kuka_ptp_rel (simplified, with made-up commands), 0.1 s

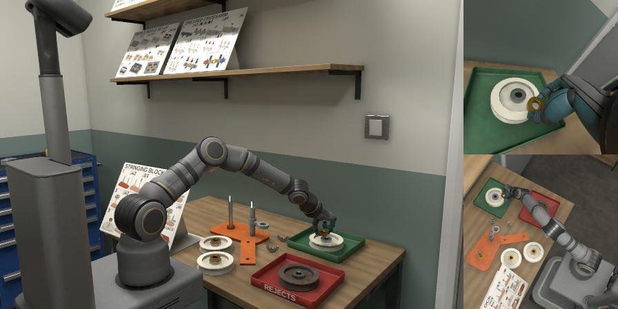R joints -1 55 -32 75 65 21 -14, 659 -180 77, 25 25 -94, 73 -69 1, 16, tips 13 18 104, 13 57 105, 6 38 53. Torso joints 559. Base. Camera -411 -765 574, 71 68 -18, 68 -73 -2

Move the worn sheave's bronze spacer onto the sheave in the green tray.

PTP_REL {A1 -0.19, A2 3.15, A3 -2.22, A4 -4.52, A5 -1.45, A6 1.69, A7 5.14}
GRIP(1.0)
